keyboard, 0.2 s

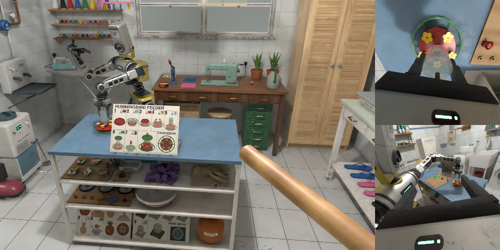R -882 434 2415, 72 7 -69, -69 -6 -72, 110. L -588 764 1836, 0 100 0, 95 0 -31, 56. Base. Camera 880, 0 42 91, 100 0 0

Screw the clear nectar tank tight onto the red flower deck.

L> r1 e18 x10
